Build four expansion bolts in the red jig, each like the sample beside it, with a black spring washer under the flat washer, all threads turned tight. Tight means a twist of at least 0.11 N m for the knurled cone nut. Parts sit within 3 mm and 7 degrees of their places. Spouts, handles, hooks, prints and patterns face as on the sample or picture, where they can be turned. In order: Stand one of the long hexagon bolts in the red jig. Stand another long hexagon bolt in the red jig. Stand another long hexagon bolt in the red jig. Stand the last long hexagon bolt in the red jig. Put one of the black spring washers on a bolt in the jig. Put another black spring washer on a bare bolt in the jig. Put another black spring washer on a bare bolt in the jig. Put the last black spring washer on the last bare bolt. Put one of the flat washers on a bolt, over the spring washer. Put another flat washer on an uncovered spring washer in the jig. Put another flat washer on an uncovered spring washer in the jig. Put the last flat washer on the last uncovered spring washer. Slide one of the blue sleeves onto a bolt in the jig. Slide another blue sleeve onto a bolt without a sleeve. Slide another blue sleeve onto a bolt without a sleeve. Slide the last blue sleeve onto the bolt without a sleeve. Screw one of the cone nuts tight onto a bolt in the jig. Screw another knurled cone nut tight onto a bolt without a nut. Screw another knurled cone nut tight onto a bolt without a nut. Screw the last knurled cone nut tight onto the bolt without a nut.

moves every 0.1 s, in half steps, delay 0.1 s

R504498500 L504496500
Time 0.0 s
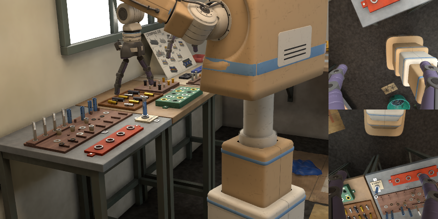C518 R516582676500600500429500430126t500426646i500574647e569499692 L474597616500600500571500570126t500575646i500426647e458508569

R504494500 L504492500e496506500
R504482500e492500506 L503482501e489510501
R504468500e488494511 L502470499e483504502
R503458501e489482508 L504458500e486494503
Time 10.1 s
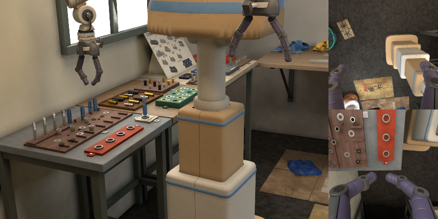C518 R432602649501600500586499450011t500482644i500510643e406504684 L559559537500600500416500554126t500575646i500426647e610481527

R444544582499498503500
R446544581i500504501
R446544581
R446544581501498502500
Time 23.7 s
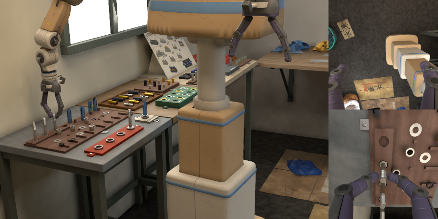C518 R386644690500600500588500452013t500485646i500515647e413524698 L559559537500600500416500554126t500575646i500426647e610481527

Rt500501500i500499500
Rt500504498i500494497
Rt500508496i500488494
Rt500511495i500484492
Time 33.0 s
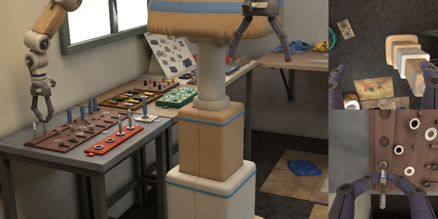C518 R379644678500600500588500453008t500487646i500512647e412528689 L559559537500600500416500554126t500575646i500426647e610481527

Rt500509496i500485493
R503494501t500510495i500484492
R503486501t500511495i500484493
R503478501
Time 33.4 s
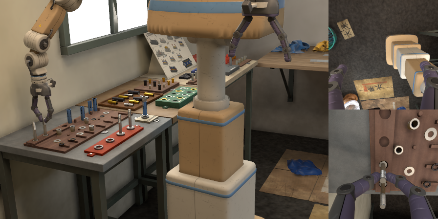C518 R379643678500600500588500453006t500488645i500511646e412528689 L559559537500600500416500554126t500575646i500426647e610481527

R504474500
R518472495499502498500
R536472490499506498500
R561478483500508500500
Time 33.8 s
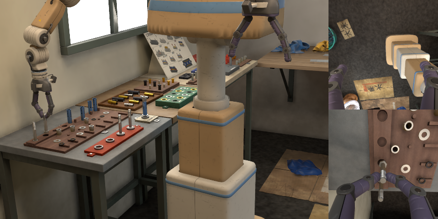C518 R382639677500600500587500451006t500488645i500511646e411524692 L559559537500600500416500554126t500575646i500426647e610481527

R586488479500510500500
R600494474500514500500
R606496473500514500500
R606498473499514498500
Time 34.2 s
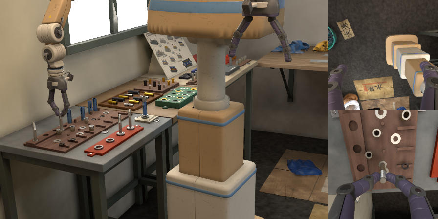C518 R400637672499600501583501444006t500488645i500511646e412519698 L559559537500600500416500554126t500575646i500426647e610481527

R605498472499514498500
R605498472499514498500
R608498472499514498500e497520481
R602498475500514500500
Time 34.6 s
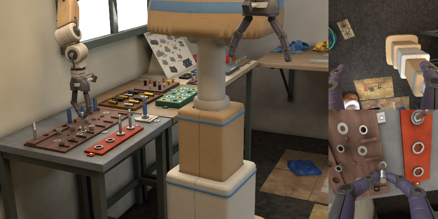C518 R423637666500600500576500435006t500488645i500511646e413521699 L559559537500600500416500554126t500575646i500426647e610481527

R593498475500514500500
R578498481499510498500
R560498486499506498500
R542500489
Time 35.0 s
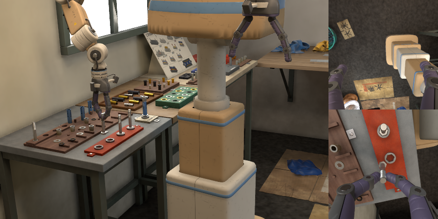C518 R441637661500600500570500429006t500488645i500511646e413528694 L559559537500600500416500554126t500575646i500426647e610481527

R522506495
R511508499
hold
hold
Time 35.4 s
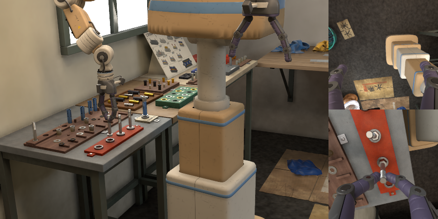C518 R445639660500600500570500428006t500488645i500511646e413531691 L559559537500600500416500554126t500575646i500426647e610481527

hold
hold
R498506501500496500500
R497514499497494499500
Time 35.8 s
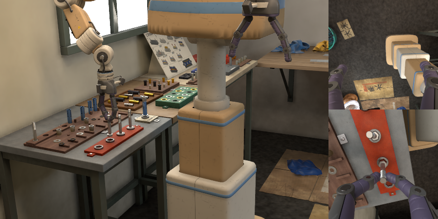C518 R445639660501600500570500429006t500488645i500511646e413531691 L559559537500600500416500554126t500575646i500426647e610481527

R500512500497496499500
R501506502
R502504504
R504504503
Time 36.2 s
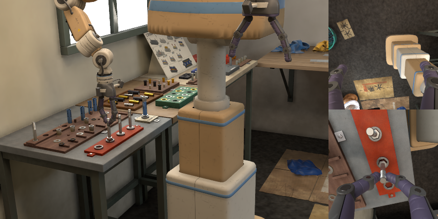C518 R445642660501600499572498430006t500488645i500511646e414533691 L559559537500600500416500554126t500575646i500426647e610481527

R503504501
R500504500
R501504502
R503504501
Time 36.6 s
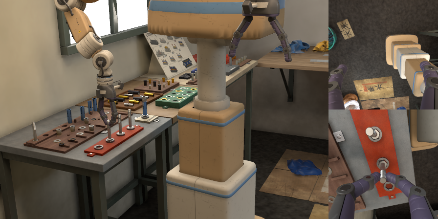C518 R445643660501600499572498430006t500488645i500511646e414533690 L559559537500600500416500554126t500575646i500426647e610481527

R503502501
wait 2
Rt500505498i500492497
Rt500501500i500499500
Rt500498500i500502500
Rt500496500i500504500
Rt500492500i500508500
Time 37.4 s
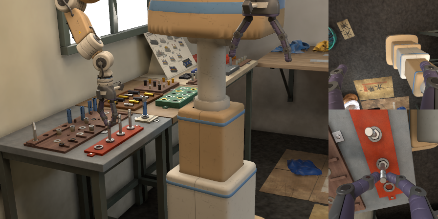C518 R445644660501600499572498430009t500487646i500512647e414534690 L560559537500600500416500554126t500575646i500426647e610481527

Rt500492500i500508500
Rt500496500i500505500
hold
R503490501
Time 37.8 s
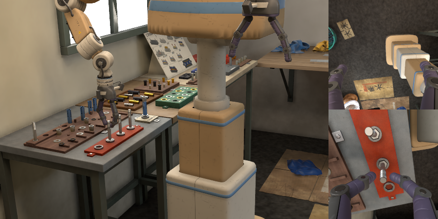C518 R445644660501600499572498430024t500479646i500520647e414534690 L559559537500600500416500554126t500575646i500426647e610481527

R501476502
R489464501500498500500
R470458503500496500500
R444464505500494500500
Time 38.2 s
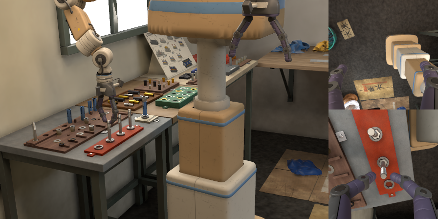C518 R444640660501600499572499431024t500479646i500520647e414531692 L559559537500600500416500554126t500575646i500426647e610481527

R418480507501490502500
R403492509501488502500
R398496509500488500500
R397496507500488500500
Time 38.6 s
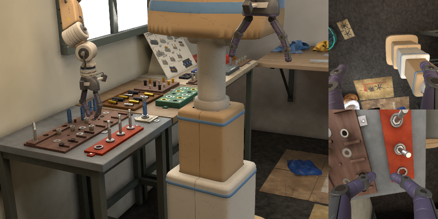C518 R427635661501600499577499436024t500479646i500520647e412523696 L559559537500600500416500554126t500575646i500426647e610481527

R396496508501490502500
R400496508501490502500
R396494510501488502500
R398494509501488502500e490504469
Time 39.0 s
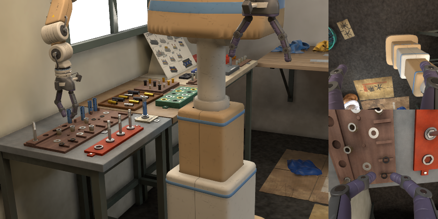C518 R404635663501600500582499443024t500479646i500520647e411521696 L559559537500600500416500554126t500575646i500426647e610481527

R400496508501488502500
R406496507499490503500
R422496507501492502500
R442498506
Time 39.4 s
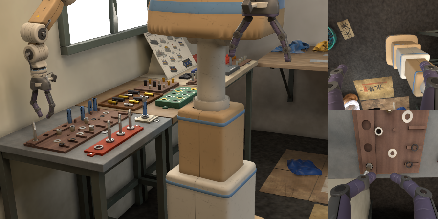C518 R382635664501600499587499450024t500479646i500520647e410523688 L559559537500600500416500554126t500575646i500426647e610481527

R463504504502498504500
R484506504
R496502502
hold
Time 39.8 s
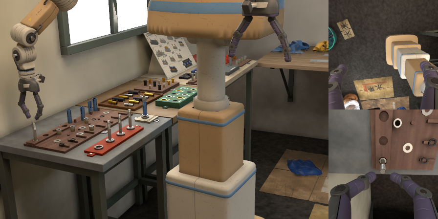C518 R372636665500600500588500452024t500479646i500520647e409527681 L559559537500600500416500554126t500575646i500426647e610481527

hold
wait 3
R505496502
hold
hold
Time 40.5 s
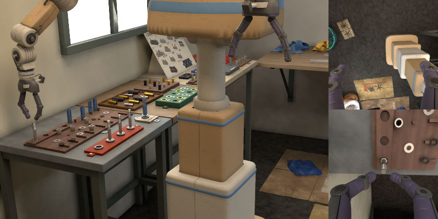C518 R372636665500600500588500452024t500479646i500520647e410527681 L559559537500600500416500554126t500575646i500426647e610481527

hold
R504504500
R504516500
R504522500
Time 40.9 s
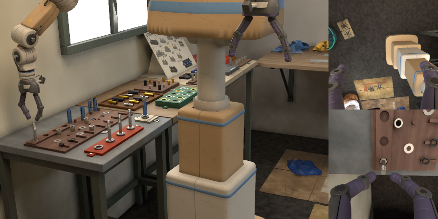C518 R373637665500600500588500452024t500479646i500520647e410527681 L559559537500600500416500554126t500575646i500426647e610481527

R503522501
R503520501
R503516501
hold
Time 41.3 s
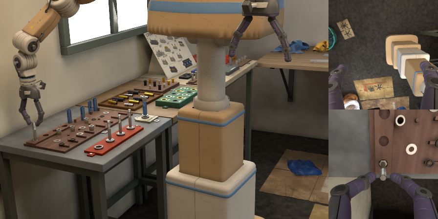C518 R373643665500600500588500452024t500479646i500520647e411532677 L559559537500600500416500554126t500575646i500426647e610481527

R504498500498500501500
hold
R503496501
hold
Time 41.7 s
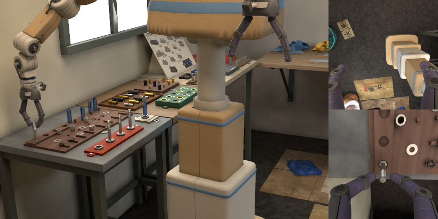C518 R373643665500600500588500452024t500479646i500520647e412533676 L559559537500600500416500554126t500575646i500426647e610481527

hold
Rt500504500i500495500
hold
Rt500504500i500495500
Rt500504500i500495500
